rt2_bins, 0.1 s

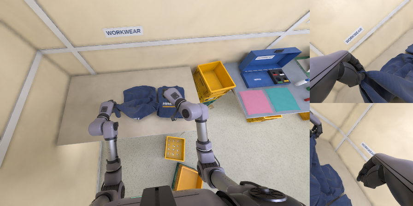R 486 -102 400, 40 14 -91, 78 46 42, 0, tips 11 55 119, 20 44 119, 5 61 127, -11 51 121, -29 52 109. L 487 251 315, 38 0 -93, -92 12 -38, 0, tips 15 -48 121, 22 -60 126, 5 -58 125, -11 -53 122, -29 -54 109. Base. Camera 216 -6 1006, 36 -4 -93, -11 -99 0

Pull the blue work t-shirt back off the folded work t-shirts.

0 123 128 123 128 131 129 255 128 128 128 128 128 128 128 128 128 128 128 128 128 128 128 123 128 123 128 131 128 255 128 128 128 128 128 128 128 128 128 128 128 128 128 128 128 128 128 128
